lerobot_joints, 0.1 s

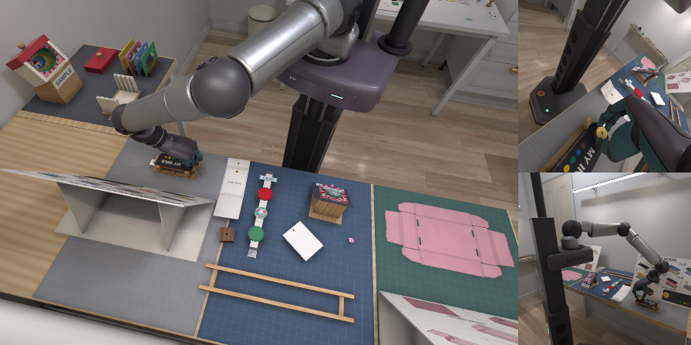R joints 11 93 -53 75 66 88 158, 356 -264 910, 0 0 -100, -55 84 0, 16, tips 13 31 124, 24 61 125, 6 62 125, -10 43 56, -22 42 51. Torso joints 926. Base. Camera 712 165 1644, -50 -24 -83, -49 87 4
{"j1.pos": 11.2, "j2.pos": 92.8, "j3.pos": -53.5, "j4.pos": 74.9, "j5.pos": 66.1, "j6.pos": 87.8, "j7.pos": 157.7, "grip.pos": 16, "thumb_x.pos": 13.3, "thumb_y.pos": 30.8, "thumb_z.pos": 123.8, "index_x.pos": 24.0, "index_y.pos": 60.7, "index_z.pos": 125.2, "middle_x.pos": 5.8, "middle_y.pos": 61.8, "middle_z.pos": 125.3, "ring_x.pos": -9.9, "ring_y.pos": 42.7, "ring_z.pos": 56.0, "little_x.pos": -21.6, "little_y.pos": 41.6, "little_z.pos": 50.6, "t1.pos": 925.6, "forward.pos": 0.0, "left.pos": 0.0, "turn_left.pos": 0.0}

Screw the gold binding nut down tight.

{"j1.pos": 9.6, "j2.pos": 93.2, "j3.pos": -53.9, "j4.pos": 74.8, "j5.pos": 63.9, "j6.pos": 86.9, "j7.pos": 153.9, "grip.pos": 0, "thumb_x.pos": 14.3, "thumb_y.pos": 33.8, "thumb_z.pos": 123.3, "index_x.pos": 23.6, "index_y.pos": 58.7, "index_z.pos": 124.7, "middle_x.pos": 5.8, "middle_y.pos": 60.3, "middle_z.pos": 124.8, "ring_x.pos": -10.4, "ring_y.pos": 42.2, "ring_z.pos": 56.6, "little_x.pos": -20.9, "little_y.pos": 40.8, "little_z.pos": 51.3, "t1.pos": 925.6, "forward.pos": -0.1, "left.pos": -0.2, "turn_left.pos": 0.0}
